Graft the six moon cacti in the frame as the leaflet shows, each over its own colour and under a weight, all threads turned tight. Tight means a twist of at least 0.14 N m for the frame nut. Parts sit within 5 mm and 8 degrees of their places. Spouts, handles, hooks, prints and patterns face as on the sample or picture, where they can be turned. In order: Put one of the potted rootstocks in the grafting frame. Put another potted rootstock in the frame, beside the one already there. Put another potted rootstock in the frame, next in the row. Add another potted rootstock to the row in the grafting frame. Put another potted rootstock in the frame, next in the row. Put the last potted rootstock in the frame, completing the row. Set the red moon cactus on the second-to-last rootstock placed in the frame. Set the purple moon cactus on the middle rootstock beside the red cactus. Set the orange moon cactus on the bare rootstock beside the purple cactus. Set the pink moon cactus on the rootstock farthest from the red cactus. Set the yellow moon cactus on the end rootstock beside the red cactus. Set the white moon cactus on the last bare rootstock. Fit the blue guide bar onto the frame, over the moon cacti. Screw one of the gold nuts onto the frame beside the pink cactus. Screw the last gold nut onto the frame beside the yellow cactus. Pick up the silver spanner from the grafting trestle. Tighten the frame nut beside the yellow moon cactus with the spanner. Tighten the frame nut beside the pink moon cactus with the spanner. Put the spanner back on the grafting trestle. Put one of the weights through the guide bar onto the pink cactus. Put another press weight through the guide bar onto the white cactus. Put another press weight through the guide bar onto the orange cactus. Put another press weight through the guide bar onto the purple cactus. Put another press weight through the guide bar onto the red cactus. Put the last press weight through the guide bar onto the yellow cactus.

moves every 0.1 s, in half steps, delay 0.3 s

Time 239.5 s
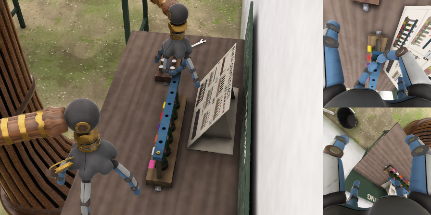C545 R449737411500600500517500598195t500390679i609500679m500609679r391500679e345679407 L510785588498599489576508564009t500514662i627500671m499486662r373500671e461725687

L499500504497596489500e506484500
L499500504498594490500r501500500
L499498501498596490500
L499498501498596490500t500498499r502500500
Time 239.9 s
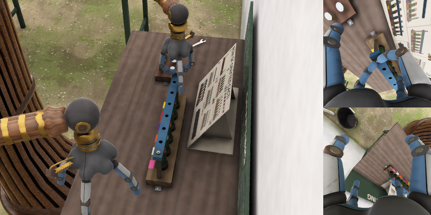C545 R449737411500600500517500598195t500390679i609500679m500609679r391500679e345679407 L510785588498599490600503504009t500514662i621500674m499486662r377500674e463720688

L500498503498594490500m502504498r502500501
L500498503497592492500e503490500
L499500501497592492500
L499500501498592490500t500498498
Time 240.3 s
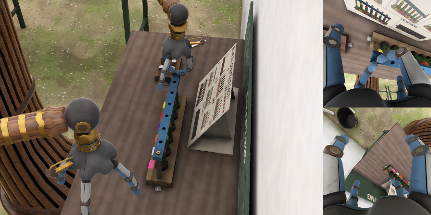C545 R449737411500600500517500598195t500390679i609500679m500609679r391500679e345679407 L510785588498600490577496436007t500514662i621500674m499487662r378500674e464715689

L499500501498592490500
L499500501497592492500
L499500501497590492500e501496499
L497500503497590492500
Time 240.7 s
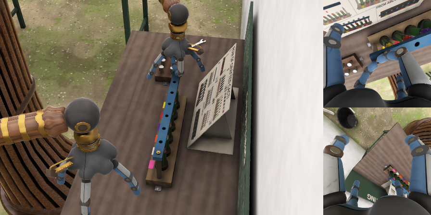C545 R449737411500600500517500598195t500390679i609500679m500609679r391500679e345679407 L510785588498600491516491402007t500514662i621500674m500487662r379500675e465711689

L497498503498592490500
L499498501498592490500
L499498501498592490500
L499500501497592492500
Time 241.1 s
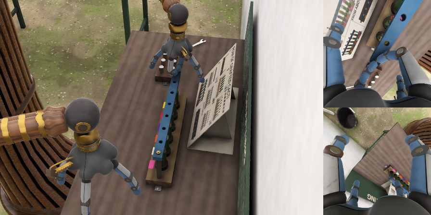C545 R449737411500600500517500598195t500390679i609500679m500609679r391500679e345679407 L510785588498600490448491415007t500514662i621500674m500487662r379500675e465709689

L497500503497592492500e501496499
L497498503498592490500
L497498503498592490500
L499498501498590490500m499504497
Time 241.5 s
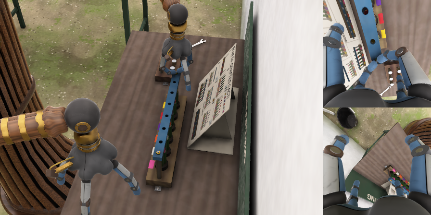C545 R449737411500600500517500598195t500390679i609500679m500609679r391500679e345679407 L510785588498600490405495470007t500514662i621500674m500487662r379500675e466705689

L499500501497584492500e503502494
L497500503498572493500t500498499m500503498
L499500504498542496500t500499499m501501499
Lt500500499m501500500
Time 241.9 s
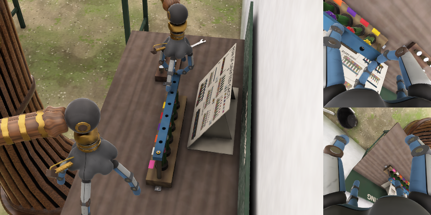C545 R449737411500600500517500598195t500390679i609500679m500609679r391500679e345679407 L510785588499599490408503538007t500514662i621500674m500487663r379500675e466702690

Lt500501500m501499500
L499498501500500500500t500502500m501498500
Lt500503500m501497500
Lt500503500i507500496m500495500r493500496
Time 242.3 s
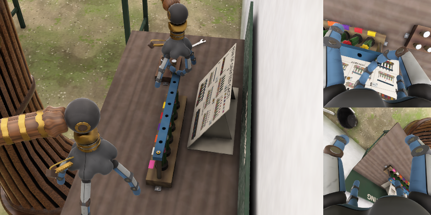C545 R449737411500600500517500598195t500390679i609500679m500609679r391500679e345679407 L510785588498599489426506567009t500514662i621500674m499486663r379500675e466702690

Lt500503501i515500491r484500490
Li516500490r484500490
Li514500490r485500489
Li511500491r489500491
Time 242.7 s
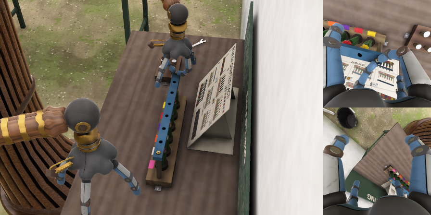C545 R449737411500600500517500598195t500390679i609500679m500609679r391500679e345679407 L510785588498599489426506567016t500518662i624500673m500483663r376500673e466702690

Li508500493r492500494
Li505500496r495500496
hold
Li502500499
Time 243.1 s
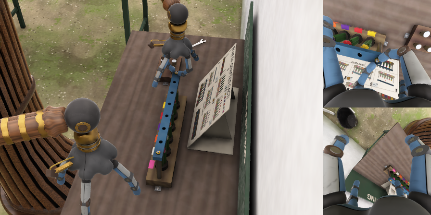C545 R449737411500600500517500598195t500390679i609500679m500609679r391500679e345679407 L510785588498599489426506567019t500519662i642500661m500481663r358500660e466702690

L497498503501500499500r496500497
L497490503507500498500r497500497
L497480500511500497500r497500497
L499476499513500498500
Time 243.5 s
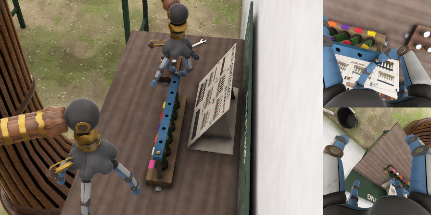C545 R449737411500600500517500598195t500390679i609500679m500609679r391500679e345679407 L510785588498599489426506567019t500519662i646500657m500481663r358500661e466702690

L497480500513500498500
L497486503
hold
hold
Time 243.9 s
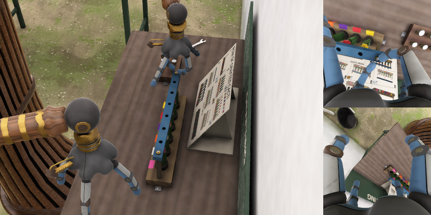C545 R449737411500600500517500598195t500390679i609500679m500609679r391500679e345679407 L510782588500600496427502568019t500519662i646500657m500481663r355500658e469698686

hold
Lt500501501
Lt500511508i495500504m500489508r504500504
Lt500536518i483500512m500464518r516500512
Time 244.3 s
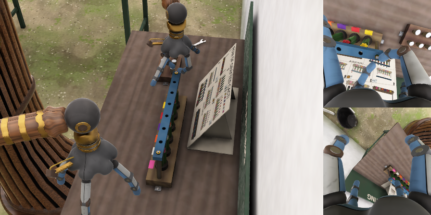C545 R449737411500600500517500598195t500390679i609500679m500609679r391500679e345679407 L510780588500600500426500568019t500519662i646500657m500481663r355500658e469696685

Lt500564519i472500518m500430519r528500518
Lt500567509i470500516m500426508r530500516
Lt500553498i479500510m500446498r521500510
Lt500529494m500472494
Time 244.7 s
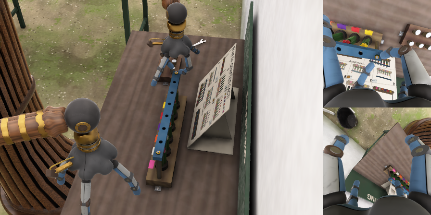C545 R449737411500600500517500598195t500390679i609500679m500609679r391500679e345679407 L510780588500600500426500568045t500533672i640500662m500469672r359500662e469696685

Lt500513497
Lt500504499
hold
L500496503500498500500t500494500i496500500m500503500r503500500
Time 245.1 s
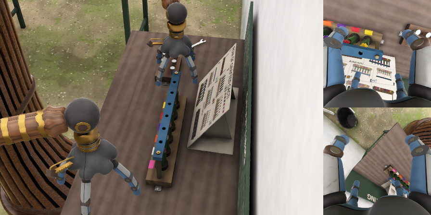C545 R449737411500600500517500598195t500390679i609500679m500609679r391500679e345679407 L510780588500600500426500568195t500608679i611500678m500393680r389500679e469696685

L500484508500494500500t500489500i491500500m500509500r509500500
L502472516500488500500t500488500i488500500m500512500r511500500
L502474527500476500500t500491500i488500500m500511500r511500500
L504482537500468500500t500494500i488500500m500511500r511500500
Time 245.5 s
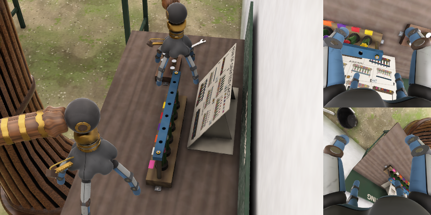C545 R449737411500600500517500598195t500390679i609500679m500609679r391500679e345679407 L510780588500600500426500567196t500608679i609500679m500391679r391500679e469696685

L507492539500464500500t500496500i488500500m500511500r511500500
L507500539500462500500t500496500i488500500m500511500r511500500
L507506539500462500500t500494500i488500500m500511500r511500500
L507506539500462500500t500493500i488500500m500512500r511500500
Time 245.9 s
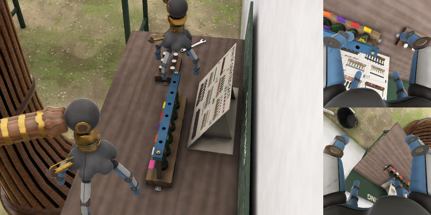C545 R449737411500600500517500598195t500390679i609500679m500609679r391500679e345679407 L511775593500600500416500554169t500594679i594500679m500406679r405500679e468693689

L505506541500462500500t500492500i488500500m500512500r511500500
L505506541500464500500t500491500i488500500m500512500r511500500e488516519
L505506541500464500500t500491500i488500500m500512500r511500500
L505506541500464500500t500491500i488500500m500512500r512500500
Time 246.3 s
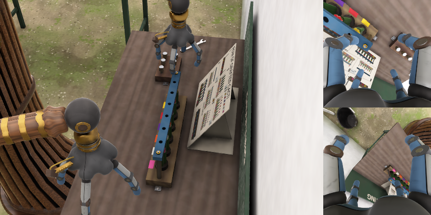C545 R449737411500600500517500598195t500390679i609500679m500609679r391500679e345679407 L513776602500600500404500527148t500588679i579500679m500420679r419500679e465693694

L507510542500462500500t500491500i488500500m500512500r512500500
L507514539500462500500t500491500i488500500m500512500r512500500
L507514539501464499500t500489500i488500500m500512500r513500500
L507516539501464499500t500488500i488500500m500512500r513500500
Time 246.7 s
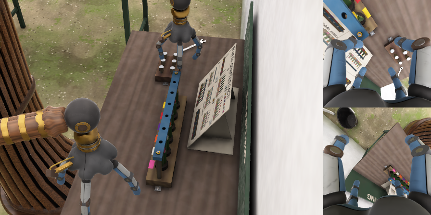C545 R449737411500600500517500598195t500390679i609500679m500609679r391500679e345679407 L514778610500600500400500499122t500576679i565500679m500434679r432500679e461695700

L505518541500462500500t500488500i488500500m500513500r513500500
L505518541500462500500t500487500i488500500m500513500r513500500
L507516539499464499500t500487500i488500500m500513500r513500500
L507516539499464499500t500487500i488500500m500513500r514500500
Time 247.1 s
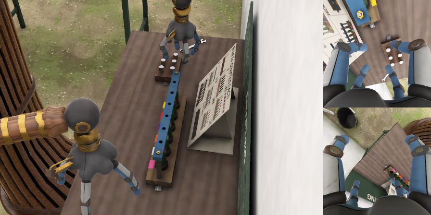C545 R449737411500600500517500598195t500390679i609500679m500609679r391500679e345679407 L516781618500600501404500471095t500563679i550500679m500449679r447500679e458697704

L505516541500462500500t500487500i488500500m500513500r514500500
L505516541500462500500t500487499i494500499m500506499r507500499
L505518541500464500500t500486499i494500499m500506499r507500499e486524512
L505518541500464500500t500487500i496500500
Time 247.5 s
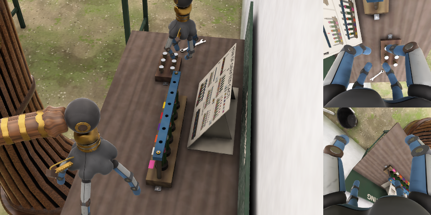C545 R449737411500600500517500598195t500390679i609500679m500609679r391500679e345679407 L518785627500600500417500444063t500547679i536500679m500464679r463500680e454700709

L505516541501462499500t500499499i494500498m500506498r507500498
L507516539501462499500t500499500i499500500m500502500r502500500
L505518538500464500500t500498500i499500500r501500500
L505516538500466500500t500493499i496500499m500503499r504500499
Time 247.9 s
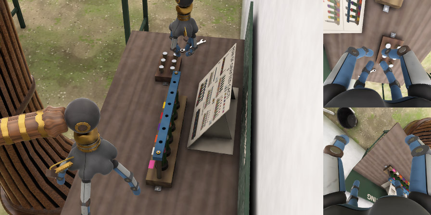C545 R449737411500600500517500598195t500390679i609500679m500609679r391500679e345679407 L519789635500600500436500423038t500530679i528500679m500473679r473500679e450704712

L502508524500478500500t500499500i500500501m500499500r499500500
L500502508t500499499i499500499m500502499r501500499
Lt500500501i502500501m500498501r497500501
hold
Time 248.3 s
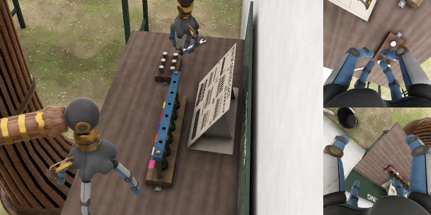C545 R449737411500600500517500598195t500390679i609500679m500609679r391500679e345679407 L521793644500600500460500408032t500526679i525500678m500475678r476500678e447706715

Lt500500501
hold
L500502511500492500500
L503510525500476500500
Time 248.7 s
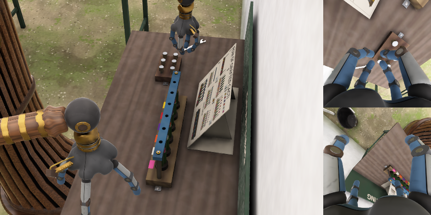C545 R449737411500600500517500598195t500390679i609500679m500609679r391500679e345679407 L521794645499600500463500407031t500526679i525500678m500475678r475500678e446706716

L504516537500464500500
L505518541499462499500
L507518539499462499500
L507516539500462500500
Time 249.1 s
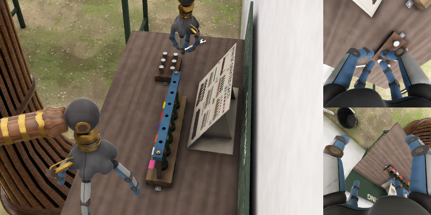C545 R449737411500600500517500598195t500390679i609500679m500609679r391500679e345679407 L522795647499600501471500404032t500526679i525500679m500475679r474500679e446707716

L505516541501464499500
L505516541501464499500e490518504
L505518538500462500500e489524503
L505518538500462500500
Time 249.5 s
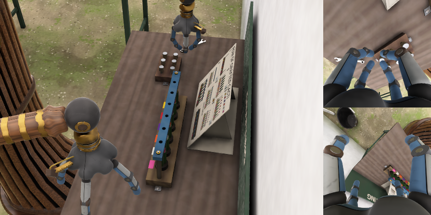C545 R449736411500600500517500598195t500390679i609500679m500609679r391500679e345679407 L523799655499600500500500400032t500526679i525500679m500475679r474500679e442710719

L507516539501462499500
L505516538501464499500
L505518538500464500500
L507518539500462500500
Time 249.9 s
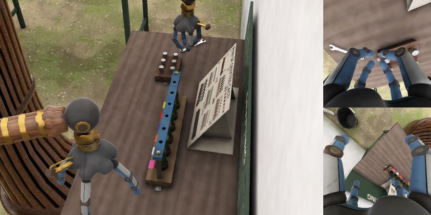C545 R449737411500600500517500598195t500390679i609500679m500609679r391500679e345679407 L525803664499600500529500404032t500526679i525500679m500475679r474500679e439714720

L507516539500462500500
L507516539501464499500
L505516541501464499500
L504516540500462500500
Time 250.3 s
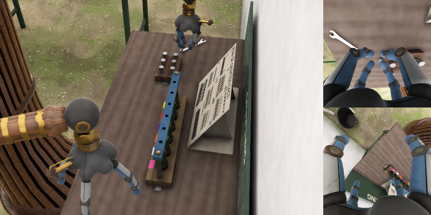C545 R449737411500600500517500598195t500390679i609500679m500609679r391500679e345679407 L527807672499600500555500416032t500526679i525500679m500475679r474500679e437716721

L505516538500462500500
L507516537501462499500
L507516537501464499500
L505518538500464500500e496524493
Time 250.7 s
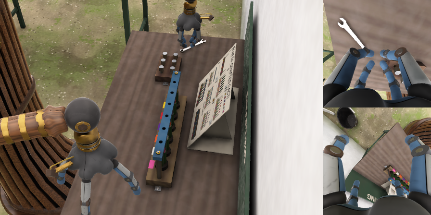C545 R449736411500600500517500598195t500390679i609500679m500609679r391500679e345679407 L529811682499600500579501438032t500526679i525500679m500475679r474500679e435720722

L505518538499462499500e494524494
L507520539501462499500
L505520535501468499500
L502520524500478500500
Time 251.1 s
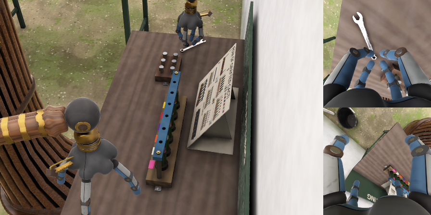C545 R449736411500600500517500598195t500390679i609500679m500609679r391500679e345679407 L530815689499600500592501460032t500526679i525500679m500475679r474500679e434723722

L500514514500488500500
L499504504501496499500
hold
L497498500
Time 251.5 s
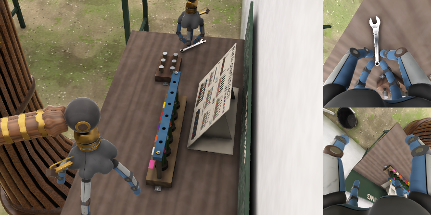C545 R449736411500600500517500598195t500390679i609500679m500609679r391500679e345679407 L531819696499600499599501483032t500526679i525500679m500475679r474500679e433726721

hold
hold
hold
hold
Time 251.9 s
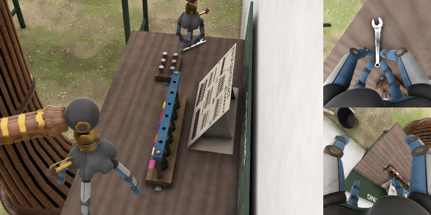C545 R449736411500600500517500598195t500390679i609500679m500609679r391500679e345679407 L532820697500600500599500485032t500526679i525500679m500475679r474500679e433726721

hold
L500516500
L500534500
L499534499
L499524499
L497510500
hold
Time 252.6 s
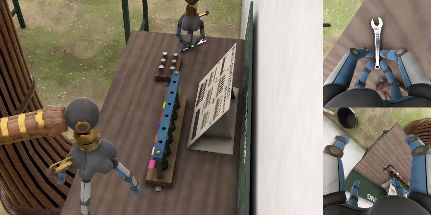C545 R449736411500600500517500598195t500390679i609500679m500609679r391500679e345679407 L532825697499600500599500485032t500526679i525500679m500475679r474500679e433729719

hold
Lt500497500i498500500m500502500r503500500
Lt500495500i495500500m500504500r505500500
Lt500495500m500505500
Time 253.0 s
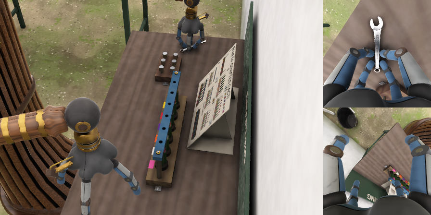C545 R449736411500600500517500598195t500390679i609500679m500609679r391500679e345679407 L532827697500600500599500485032t500526679i525500679m500475679r474500679e433729719

Lt500495500i495500500m500505500r505500500
Lt500495500i495500500m500505500r505500500
Lt500495500i495500500m500505500r505500500
Li495500500m500505500r506500500
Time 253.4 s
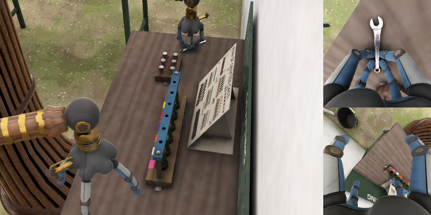C545 R449737411500600500517500598195t500390679i609500679m500609679r391500679e345679407 L532827696500600500599500485023t500521679i521500679m500478679r479500679e433729719

L499502501t500497498i496500498m500504498r504500498
Lt500495496i493500495m500507495r507500495
Lt500493497i490501495m500509495r510500495
Lt500494498i491501496m499509496r509499496
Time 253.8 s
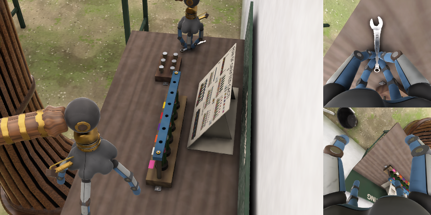C545 R449737411500600500517500598195t500390679i609500679m500609679r391500679e345679407 L532827696500600500599500485015t500517679i517500680m500483680r483500680e433729719

Lt500494498i490501496m499509496r510499496
Lt500493496i489501494m499511494r510499494
L497500500i488501494m499512494r512499494
L497484497500502500500t500492496i487502493m499513493r513499493
L494466492500506500500t500491495i486502492m498514492r514499492
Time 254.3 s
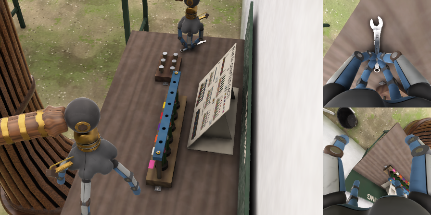C545 R449737411500600500517500598195t500390679i609500679m500609679r391500679e345679407 L532827696500600500599500485008t500513678i514499678m501485678r486501678e433729719

L489454476500516500500t500490494i485502491m498514491r514498491
L482452461500526500500t500489494i484502490m498515491r515498491
L478458451500532500500t500489493i482502489m498516490r516498490
L475464448500536500500t500488493m498517489r517498489
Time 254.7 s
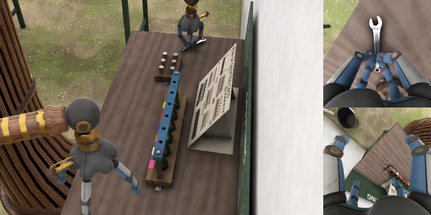C545 R450736411500600500517500598195t500390679i609500679m500609679r391500679e345679407 L531822695500600500598500481007t500513678i514498678m502487678r487502678e433727720

L475468445499536501500t500487492i480502487m498518488r518498488
L475468445499536501500m498519488r519498488
L476468444499536501500e508490497
L475468445499536501500
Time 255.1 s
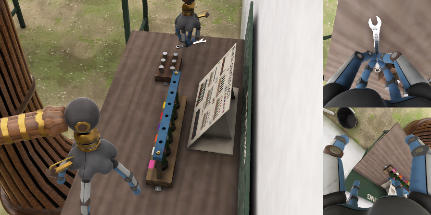C545 R449736411500600500517500598195t500390679i609500679m500609679r391500679e345679407 L526814684500600501590500457006t500513678i514498678m502487677r487502677e432723723

L475468445499536501500
L476468447500536500500
L476468447500536500500
L475468445499536501500
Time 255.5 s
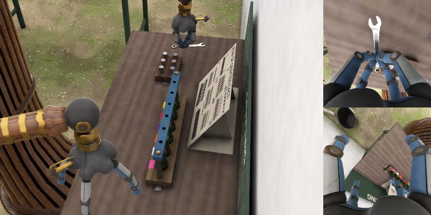C545 R449736411500600500517500598195t500390679i609500679m500609679r391500679e345679407 L521807672500600500575500434006t500513678i514498678m502487677r487503677e432719724

L476468447499536501500
L476468447499536501500
L475468445500538500500
L475468445500538500500e521486487
